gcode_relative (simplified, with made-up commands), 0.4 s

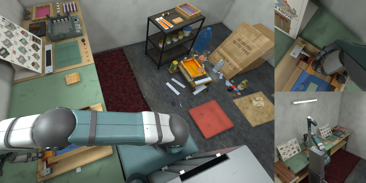R 211 585 74, -10 -60 -80, 13 78 -61, 15, tips 15 34 123, 24 63 125, 6 64 125. Base. Camera 3 150 766, 47 -18 -87, -35 -94 0

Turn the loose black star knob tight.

G91 G1 X4.4 Y-4.0 Z0.3 A0.1 B-0.2 C-49.0 S0.4
